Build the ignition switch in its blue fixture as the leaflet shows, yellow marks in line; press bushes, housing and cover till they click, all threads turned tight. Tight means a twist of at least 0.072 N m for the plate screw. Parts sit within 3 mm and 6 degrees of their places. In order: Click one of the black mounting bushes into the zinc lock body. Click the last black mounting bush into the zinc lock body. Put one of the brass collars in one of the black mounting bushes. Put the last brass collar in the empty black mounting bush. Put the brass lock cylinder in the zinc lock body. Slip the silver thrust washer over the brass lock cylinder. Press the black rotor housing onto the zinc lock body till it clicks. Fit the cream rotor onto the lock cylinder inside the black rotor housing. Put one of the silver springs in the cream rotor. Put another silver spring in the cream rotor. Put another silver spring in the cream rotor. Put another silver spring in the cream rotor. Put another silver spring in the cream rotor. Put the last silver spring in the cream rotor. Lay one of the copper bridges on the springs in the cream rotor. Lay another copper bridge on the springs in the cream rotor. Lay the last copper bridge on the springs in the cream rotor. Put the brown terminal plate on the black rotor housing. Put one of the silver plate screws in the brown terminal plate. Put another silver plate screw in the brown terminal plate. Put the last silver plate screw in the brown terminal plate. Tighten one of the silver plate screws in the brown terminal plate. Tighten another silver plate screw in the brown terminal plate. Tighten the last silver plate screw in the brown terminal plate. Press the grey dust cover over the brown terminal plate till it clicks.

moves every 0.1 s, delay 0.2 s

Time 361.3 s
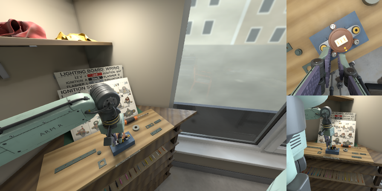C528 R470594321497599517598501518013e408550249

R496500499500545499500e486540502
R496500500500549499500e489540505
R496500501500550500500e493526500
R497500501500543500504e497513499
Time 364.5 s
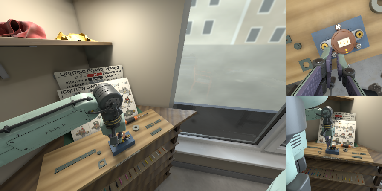C528 R470594321497599517598500518009e406554252

R497500501500544500504e497514499
R500500500500512500500
R502500500500475500500
R504500499500455501500e509462490
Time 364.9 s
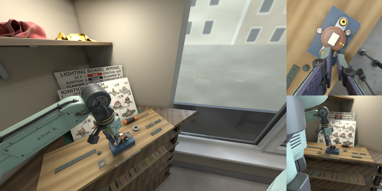C528 R468594321508599515589500454010e403566252

R504499499500450500500e512457490
R504500500500450500500e512464498
R504500501501457500495e508481508
R501500500500489500500
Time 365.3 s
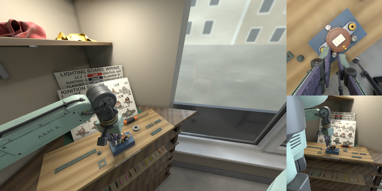C528 R469595321500599517600500500013e406554249

R498500499500525500500
R496500500500545499500
R496500500500550500500e489538503
R496500501500550500500e494522498
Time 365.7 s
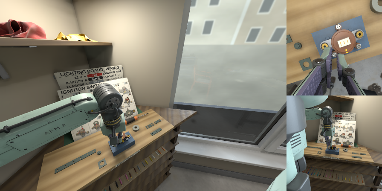C528 R470595321497599517598500519009e406554252

R497500501500544500504e496516499
R499500501500511500500
R502500500500475500500e504479492
R504500499500455501500
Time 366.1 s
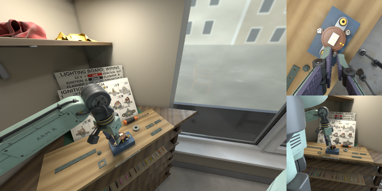C528 R468595321508598515588500453010e403566252

R504500498500451500500
R504500500500450500500
R504500501500456500495e509478507
R501500500500489500500
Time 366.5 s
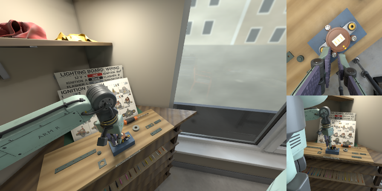C528 R469595321499599517600500509013e408550249

R498500500500524499500
R495500500500545499500
R496500500501549500500e489540505
R496500501500549501500e493524500
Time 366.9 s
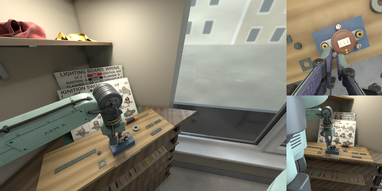C528 R470595321497599517598500518008e406554251

R497500501500543501504e496513498
R499500500500511500500
R502500499500475500500e505476490
R504500499500455500500
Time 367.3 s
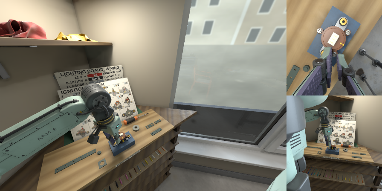C528 R468595321508599515588500453008e403566252

R505500499500451500500
R504500500500450500500e513465499
R503500501500458500496e509479507
R501499500500489500500
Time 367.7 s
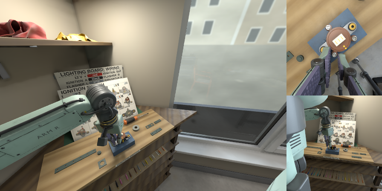C528 R469595321500598517600500500012e406554249

R498500500500524500500
R496500499500545500500
R495500500500550500497
R496500501500550500500e493527501
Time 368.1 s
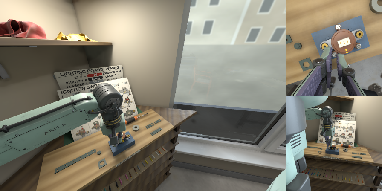C528 R470594321496599517598500519009e407553251

R497500502500543500504e496514498
R500500500500510500500
R502500499500475500500e505477491
R504500499500455500500
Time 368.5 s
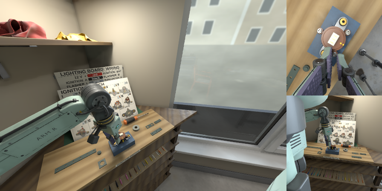C528 R468594321508598515589500454008e403565252

R504500499500451500500e513458491
R504500500500450500500e511469502
R503500500500456500496e509480508
R501500500500490500500
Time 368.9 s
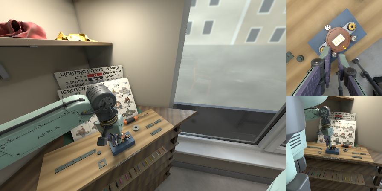C528 R469595321500599517600500499012e406553249

R498500500500525500500
R496500500500545499497e486539502
R495500500500550499500e488540503
R496500501500550500500e493526500
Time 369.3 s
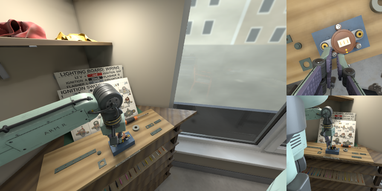C528 R470594321496599517598500519009e407553251

R497500502500544500504e496516500
R499500501500511501500
R502500499500476500500
R504500498500455501500e509463488
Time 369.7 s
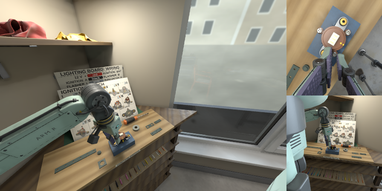C528 R468594321508598515589500454010e403565251

R504500499500451500500e513458490
R504500500500453500500e511471502
R504500501501458500500e508482508
R503500501501474500500
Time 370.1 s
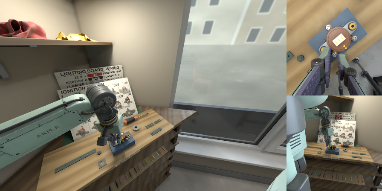C528 R469594321500599517600500499012e407553248

R501500500
hold
hold
R498500500500516500496
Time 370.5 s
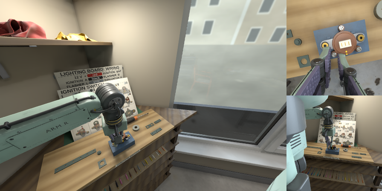C528 R470594321493598516593500538012e409547250

R497500499500533500500
R496500499499545500500
R496500500500548500497e489539506
R496500501500549500500e493529504
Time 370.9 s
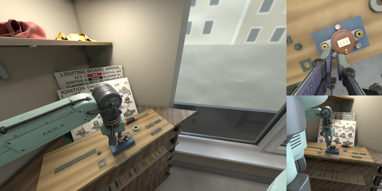C528 R470594321497598517599500517009e406553250

R497500501500543500504e497513499
R499500501500510500500
R502500499500474500500e506473489
R504500499500455501500
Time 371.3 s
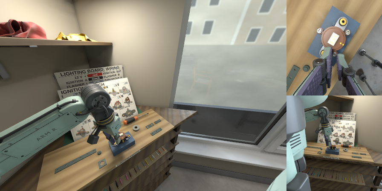C528 R468594321509598515586500450012e403564251

R505500499500451501500
R504500500500451500500e511471502
R503500500500456499495e507486510
R501500500500489499500
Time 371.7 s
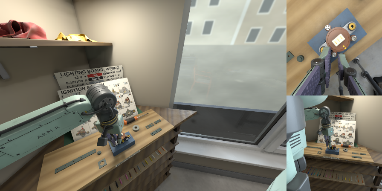C528 R469595321500599517600501499013e406553248

R498500500500524500500
R496500500500545500500
R495500500500549500500e490538505
R496501501500550500500e494524499
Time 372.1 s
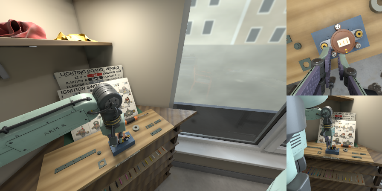C528 R470595321497599517598500518013e406554251

R497500501500542500504e497514500
R500500501500511501500
R502500500500475500500
R504500498500455501500e508464489
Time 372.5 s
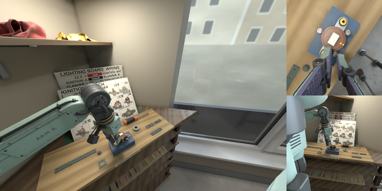C528 R468594321508598515589500454009e403566252

R504500499500450500500e512458490
R504500500500451500500e513464498
R504500501500456500495e508480508
R501500500500489500500
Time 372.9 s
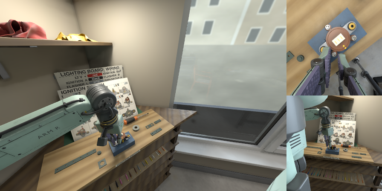C528 R469595321500599517600500499013e406554249

R498500500500525500500
R496500500500545499500
R496500500500549499500e489537502
R496500501500551500500e493523497
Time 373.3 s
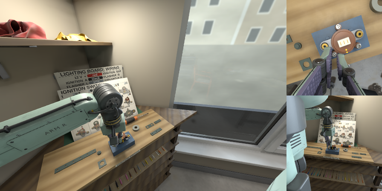C528 R470595321496599517598500518009e406554252

R496500501501544500504e497515498
R499500500501510500500
R502500499500475500500
R504500499500455501500e509463491
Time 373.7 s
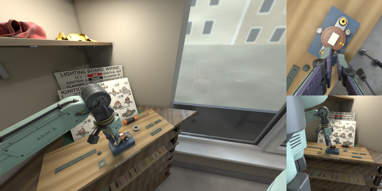C528 R468595321508598515588500453008e403565252

R505500500500450501500e512457492
R505500500500450500500e513463499
R504500500500457499496e509480507
R501500500500489499500e498507508
